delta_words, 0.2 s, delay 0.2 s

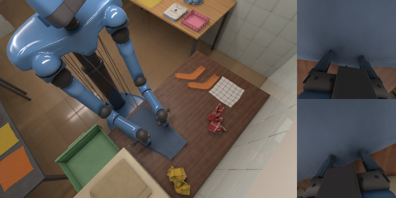R -124 1211 205, 0 100 0, 70 0 -71, 84. L 10 1211 338, 0 100 0, -70 -1 71, 84. Base. Camera 1232, -8 90 42, 100 8 0

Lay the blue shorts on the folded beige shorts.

R down 5 L down 4 tipaway 0
